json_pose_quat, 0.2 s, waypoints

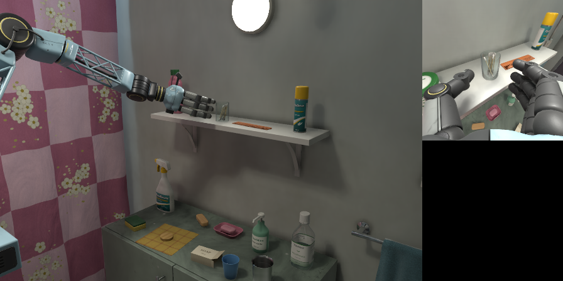R 971 -41 579, 77 -57 -29, -60 -80 -1, 79, tips 0 -52 176, 30 50 178, 0 50 178, -30 50 178. Camera -119 -974 805, 75 62 -25, 64 -77 -1
{"arm": {"position": [0.971, -0.041, 0.579], "rotation": [0.186, 0.762, -0.256, 0.565], "gripper": 0.079, "thumb": [0.000, -0.052, 0.176], "index": [0.030, 0.050, 0.178], "middle": [0.000, 0.050, 0.178], "ring": [-0.030, 0.050, 0.178]}}

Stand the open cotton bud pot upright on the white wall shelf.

{"arm": {"position": [0.928, -0.030, 0.591], "rotation": [0.187, 0.762, -0.258, 0.564], "gripper": 0.080, "thumb": [0.000, -0.053, 0.176], "middle": [0.000, 0.051, 0.178]}}
